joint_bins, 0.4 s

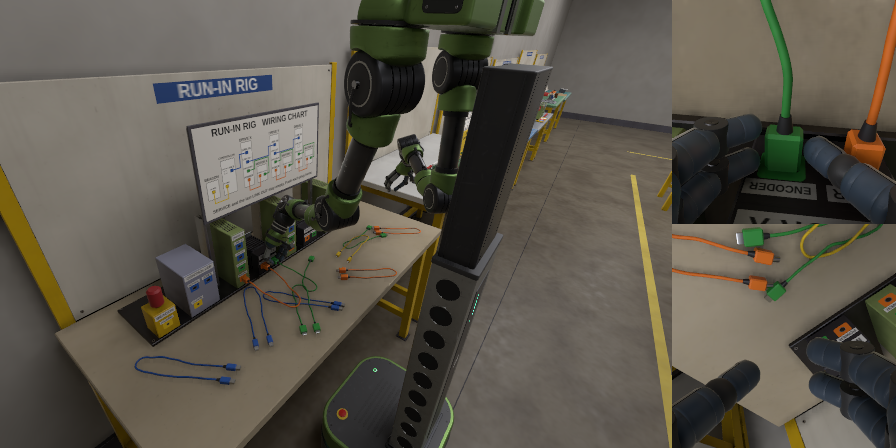R joints 42 -15 125 -20 -86 -100, 345 -450 247, 41 8 -91, 41 87 26, 28, tips 0 -23 146, 12 22 147, -12 22 147. L joints -22 17 57 -37 -82 -59, 545 101 56, 15 -7 -99, 4 100 -6, 25, tips 0 21 145, 12 -22 146, -12 -22 147. Torso joints 821. Base. Camera -255 831 843, 50 -71 -50, -80 -60 5

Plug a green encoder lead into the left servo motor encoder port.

128 128 128 128 128 128 57 128 128 128 128 128 128 128 128 128 126 118 151 129 117 122 53 128 128 128 128 128 128 128 128 128 128 128 128 128
